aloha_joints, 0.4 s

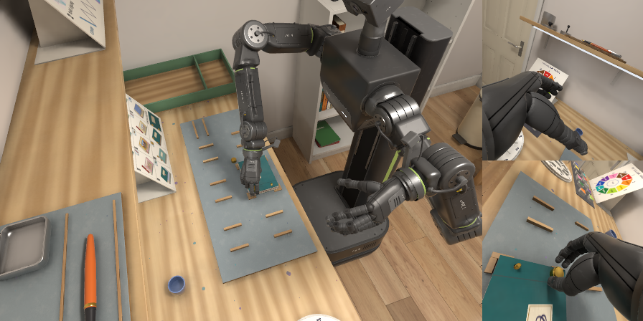R joints 112 -1 -133 96 77 -14 47, 464 122 45, 0 -1 -100, 43 90 -1, 24, tips 16 22 104, 20 58 105, 5 59 105, -8 34 52, -18 33 47. L joints -10 65 68 123 78 -79 81, 396 454 410, 72 -56 -41, -64 -76 -8, 81, tips 13 10 103, 18 -89 104, 3 -90 105, -11 -90 102, -24 -88 86. Torso joints 636. Base. Camera 637 735 946, -14 -63 -76, -95 30 -7
[-0.168, 1.129, 1.194, 2.151, 1.365, -1.374, 1.410, 1.00, 0.013, 0.010, 0.103, 0.018, -0.089, 0.104, 0.003, -0.090, 0.105, -0.011, -0.090, 0.102, -0.024, -0.088, 0.086, 1.948, -0.011, -2.324, 1.678, 1.339, -0.253, 0.828, 0.30, 0.016, 0.022, 0.104, 0.020, 0.058, 0.105, 0.005, 0.059, 0.105, -0.008, 0.034, 0.052, -0.018, 0.033, 0.047, 0.636, 0.000, 0.000, 0.000]

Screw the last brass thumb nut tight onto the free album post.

[-0.168, 1.128, 1.196, 2.150, 1.365, -1.375, 1.408, 1.00, 0.013, 0.010, 0.103, 0.018, -0.089, 0.104, 0.003, -0.089, 0.105, -0.011, -0.090, 0.102, -0.024, -0.088, 0.086, 1.959, -0.010, -2.322, 1.683, 1.355, -0.254, 0.815, 0.35, 0.013, 0.019, 0.104, 0.020, 0.059, 0.106, 0.005, 0.059, 0.105, -0.008, 0.035, 0.054, -0.018, 0.033, 0.049, 0.637, 0.000, 0.000, 0.000]
